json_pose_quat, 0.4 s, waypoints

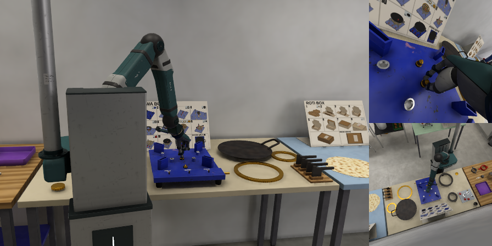R 350 -390 884, 0 0 -100, 57 -82 0, 0, tips 7 38 124, 25 54 126, 6 45 69. Base. Camera -1115 63 1464, 92 -29 -26, -29 -96 3
{"arm": {"position": [0.350, -0.390, 0.884], "rotation": [0.002, 0.954, 0.300, 0.000], "gripper": 0.000, "thumb": [0.007, 0.038, 0.124], "index": [0.025, 0.054, 0.126], "middle": [0.006, 0.045, 0.069]}, "base": [0.000, 0.000, 0.000]}

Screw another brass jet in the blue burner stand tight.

{"arm": {"position": [0.349, -0.390, 0.884], "thumb": [0.021, 0.051, 0.118], "index": [0.019, 0.041, 0.119], "middle": [0.006, 0.045, 0.068]}}
